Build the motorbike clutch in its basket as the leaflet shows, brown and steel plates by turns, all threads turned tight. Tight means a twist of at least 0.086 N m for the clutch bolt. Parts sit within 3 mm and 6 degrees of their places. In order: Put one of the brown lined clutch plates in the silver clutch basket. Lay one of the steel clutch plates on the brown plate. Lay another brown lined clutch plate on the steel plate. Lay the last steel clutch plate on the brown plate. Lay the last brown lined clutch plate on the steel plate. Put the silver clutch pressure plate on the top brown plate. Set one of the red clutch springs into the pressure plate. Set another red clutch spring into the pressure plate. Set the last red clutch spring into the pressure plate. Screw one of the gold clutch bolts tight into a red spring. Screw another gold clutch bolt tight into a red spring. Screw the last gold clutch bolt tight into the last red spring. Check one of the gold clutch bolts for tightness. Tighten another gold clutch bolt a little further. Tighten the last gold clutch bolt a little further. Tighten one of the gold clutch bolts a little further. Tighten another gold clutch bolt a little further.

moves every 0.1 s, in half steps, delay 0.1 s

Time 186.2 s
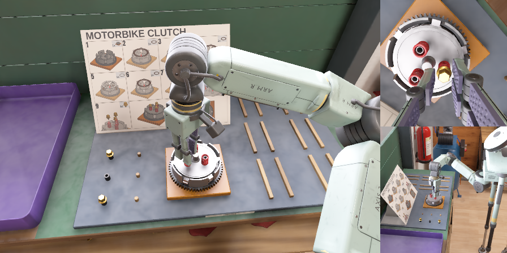C546 R497615341500600500429500430020e582581327

R500500500500602500500e508450471
R500500500500612500500e504462478
R500500500500616500500e503478486
R500500500500614500496e500496498
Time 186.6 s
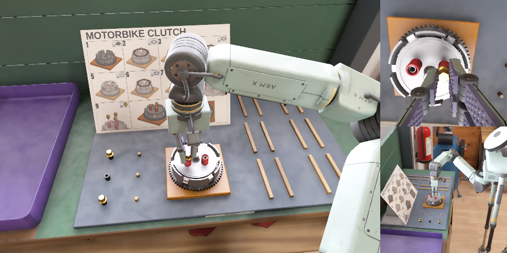C546 R497615341500600500400500496014e584572323

R500500500500612500504e500496498
R500500500500614500500e500500500
R502500500500614500500e500502500
R502500500500616500500e500504502
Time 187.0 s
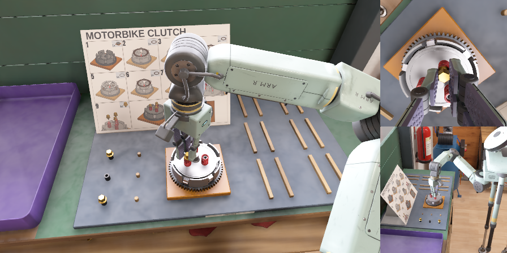C546 R497615341500600500427500568013e584571322

R502500500500614500500e500504502
R500500500500614500500e499504504
R502500500500612500500e500496498
R502500500500616500500e500500500
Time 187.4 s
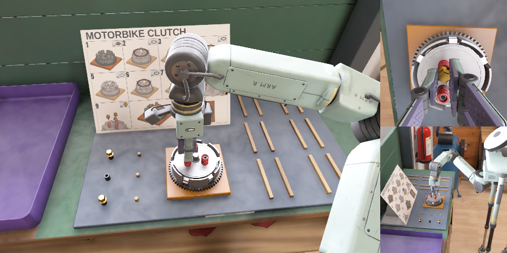C546 R497616341500600500499500600013e584572322

R502500500500612500500e498498498
R502500500500612500500e498498500
R502500500500614500500e500500500
R502500500498614500500e498494498
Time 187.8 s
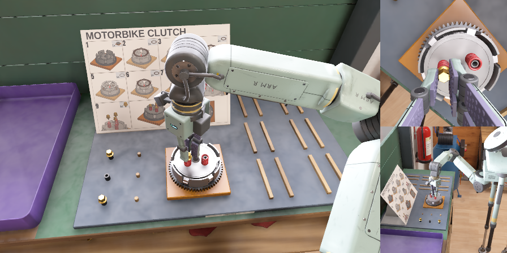C546 R497616341499600500571500571013e584572322

R502500500498616500500e498500500
R502500500500616500500e499506504
R502500500500616498500e500502502
R502500500500614498500e497502504
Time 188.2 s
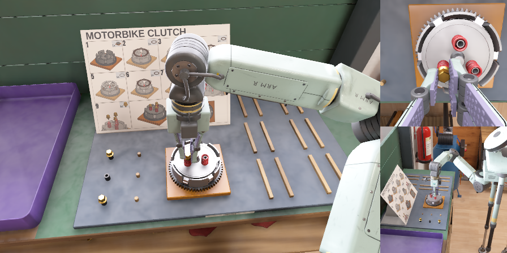C546 R497616341499600500600501497013e584572322

R502500500500612500500e500498498
R502500500500612500500e500498498
R502500500498614500500e499488494
R502500500498614500500e499492496
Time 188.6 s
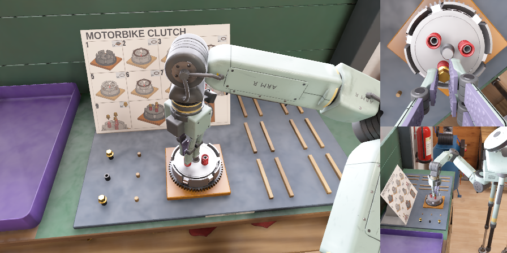C546 R497616341500600500568501427013e584572322

R502500500500606500500e500480488
R502500500500570498500
hold
hold
